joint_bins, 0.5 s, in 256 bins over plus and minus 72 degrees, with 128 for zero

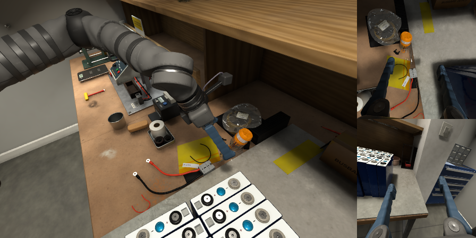R joints -44 19 66 122 -87 49 -89, 306 -609 1008, 99 -5 -14, 1 -92 39, 124. L joints 97 35 -104 98 -130 77 40, 640 138 959, 42 -6 -91, -13 -99 0, 124. Camera 471 -176 1359, 14 73 -67, 95 -30 -13

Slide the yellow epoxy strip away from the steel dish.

done
